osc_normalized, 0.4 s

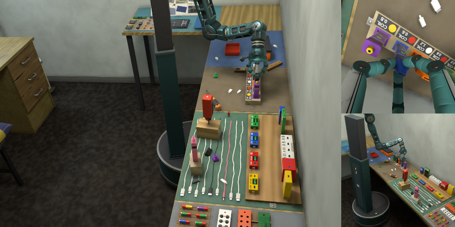R 346 -269 132, 1 -1 -100, 25 97 -1, 16, tips 0 -14 150, 16 9 151, -15 9 151. Base. Camera -112 -1834 1148, -1 79 -61, 99 -7 -10

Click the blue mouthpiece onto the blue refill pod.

[0.004, -0.004, 0.009, 0.000, 0.000, 0.000, 0.72, 0.000, -0.020, 0.003, 0.026, 0.014, 0.004, -0.025, 0.013, 0.004, 0.001, 0.000, 0.001]
